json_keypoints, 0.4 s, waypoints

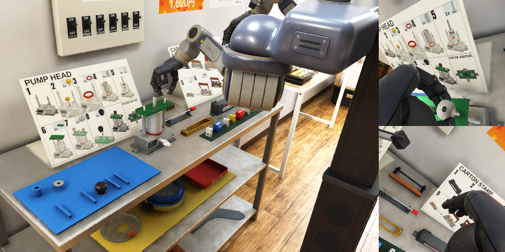R 446 -353 351, 0 0 -100, 100 0 0, 96, tips 15 -12 123, 21 106 124, 4 106 125, -13 107 122, -28 104 102. L 573 -91 197, 0 0 -100, -83 -56 0, 22, tips 15 -26 124, 24 -63 126, 6 -63 125, -10 -43 56, -22 -42 51. Base. Camera -182 752 643, 53 -71 -46, -78 -63 7
{"right": {"points": [446.4, -353.6, 471.1, 388.1, -353.1, 351.3, 504.1, -353.2, 351.0], "thumb": [14.9, -12.0, 123.1], "index": [21.1, 105.6, 124.2], "middle": [3.9, 106.3, 125.3], "ring": [-12.5, 106.7, 121.6], "little": [-28.1, 104.4, 102.2]}, "left": {"points": [573.8, -91.1, 317.2, 555.9, -102.6, 197.2, 590.6, -79.3, 197.1], "thumb": [15.3, -26.3, 124.1], "index": [23.6, -63.4, 125.7], "middle": [6.2, -62.7, 125.2], "ring": [-10.1, -43.0, 55.9], "little": [-21.9, -41.9, 50.6]}, "base": [0.0, 0.0, 0.000]}

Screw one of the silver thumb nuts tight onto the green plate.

{"right": {"points": [446.1, -353.6, 471.1, 388.0, -353.3, 351.2, 504.0, -353.3, 351.1]}, "left": {"points": [573.7, -89.7, 303.9, 562.0, -97.1, 183.9, 584.1, -81.9, 183.8], "thumb": [16.3, -37.4, 121.7], "index": [22.6, -57.2, 123.8], "middle": [6.0, -57.6, 123.3], "ring": [-10.4, -43.3, 55.8], "little": [-21.5, -41.9, 50.5]}, "base": [-0.1, 0.2, 0.000]}
